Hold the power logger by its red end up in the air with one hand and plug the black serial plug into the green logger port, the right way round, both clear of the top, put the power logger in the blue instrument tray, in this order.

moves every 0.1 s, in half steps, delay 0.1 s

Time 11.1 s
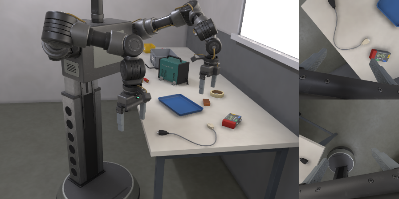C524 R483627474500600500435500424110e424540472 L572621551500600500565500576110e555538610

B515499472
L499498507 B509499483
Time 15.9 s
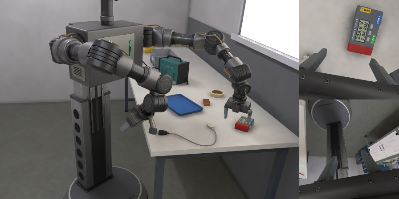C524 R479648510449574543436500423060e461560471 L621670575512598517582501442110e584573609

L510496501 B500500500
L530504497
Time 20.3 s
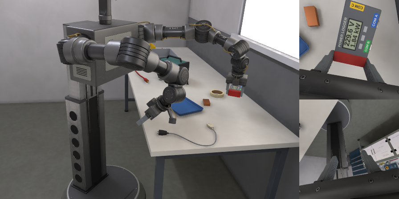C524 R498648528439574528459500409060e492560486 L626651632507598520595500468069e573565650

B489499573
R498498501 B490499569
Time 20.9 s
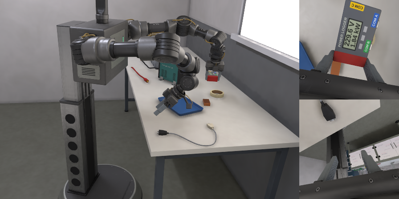C524 R512647553434574509486500401060e518560511 L605651688501598521600500496069e549565690

B497500521
L502498495
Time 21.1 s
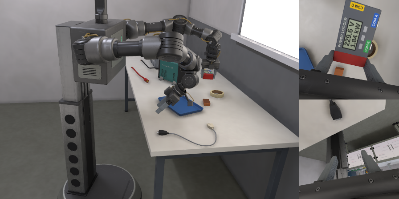C524 R513647556433574506490500401060e521560514 L602651694500598521600500499069e546565694

R500502496 L503498494
hold
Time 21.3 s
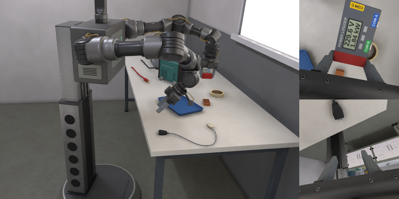C524 R514648556433574506490500400060e521560514 L602651694500598521600500499069e546565694

R498500496
hold
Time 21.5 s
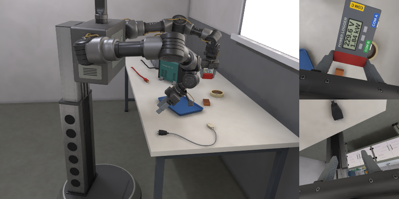C524 R514648555433574507490500401060e521560514 L602651694500598521600500499069e546565694

hold
L498498501
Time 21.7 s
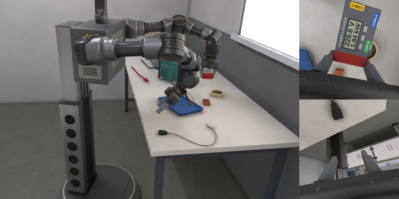C524 R513648555433574507490500401060e521560514 L602651694500598521600500499069e546565694

hold
hold
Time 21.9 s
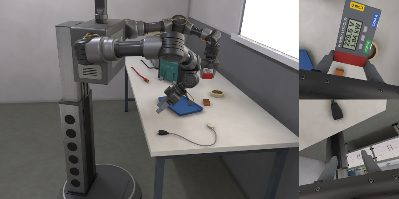C524 R514648555433574507490500401060e521560514 L602651694500598521600500499069e546565694

hold
L496498497
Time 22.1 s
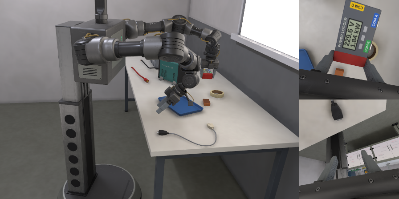C524 R514648555433574507490500401060e521560514 L602651694500598521600500499069e546565694

L483498486
L466498471504502500500e490482524
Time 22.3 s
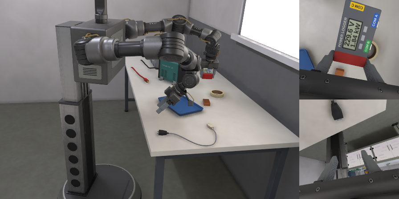C524 R514648555433574507490500401060e521560514 L601651693500598521600500499069e545565695

L442498452504506500500e491468521
L425498439505506502500e488458516
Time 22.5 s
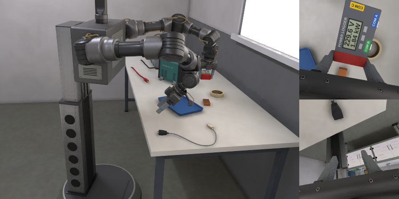C524 R514648555433574507490500401060e521560514 L595651688501597523600500497069e544561698

L419500433505506502500e494466501
L418500431505506502500e496466489
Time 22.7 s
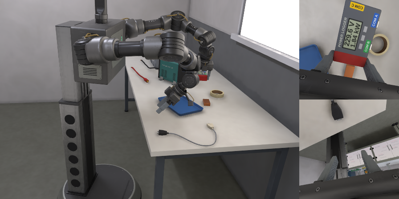C524 R513648555433574507490500401060e521560514 L587651681501597524600500495069e544558698

L418500431505504502500e500474479
L417502432505504502500e503478469
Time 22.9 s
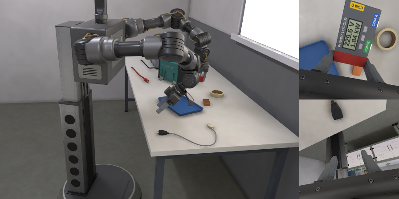C524 R514648555433574507490500401060e521560514 L578651674502597526600500494069e543555696

L418502431505506502500e505476456
L418500431506506503500e507476446
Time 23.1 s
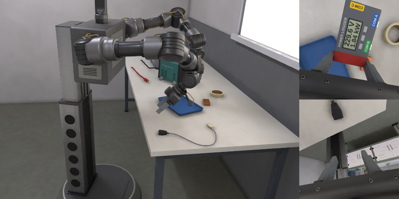C524 R514648555433574507490500401060e521560514 L570652667502596528600500492069e544553692

L418498431506506503500e508486443
L417500429505506502500e505484431
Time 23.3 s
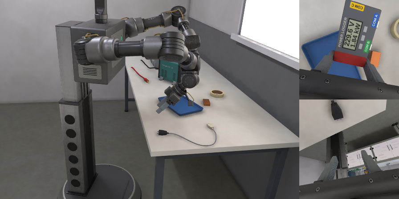C524 R514648555433574507490500401060e521560514 L561652660502596529599501490069e545551687

L417502432505506502500e502478417
L418502434505506502500e501484415
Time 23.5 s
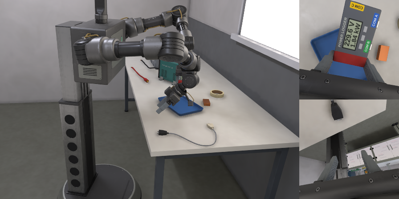C524 R514648555433574507490500401060e521560514 L553652653503595531599501487069e545549678

L419500433505506502500e501498415
R500502500 L417502429505506502500e497502408
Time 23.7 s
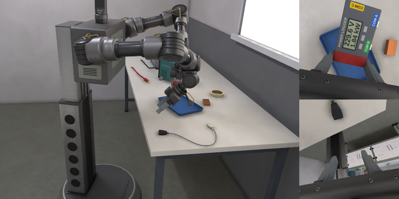C524 R513648555433574507490500401060e521560514 L544652646503595532599502485069e545548670

R504516503 L418502431507506501500e487486393
R506536503 L419502433507506501500e480490390
